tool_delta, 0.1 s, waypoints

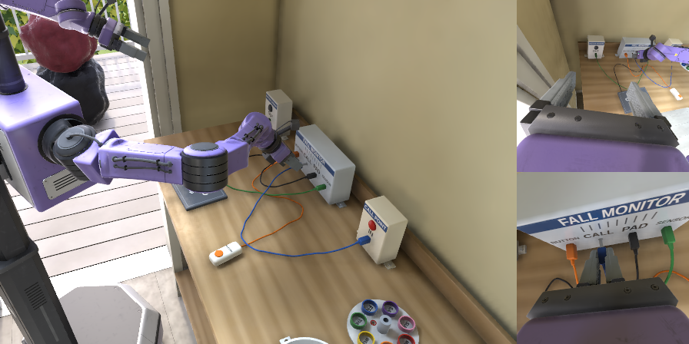R 133 790 1052, 61 75 25, 39 0 -92, 15. L -333 510 1241, 86 50 10, 11 0 -99, 94. Camera 852, 1 62 79, 100 -2 0

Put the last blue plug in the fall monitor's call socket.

R513500511500501500485 L500500501500500500500
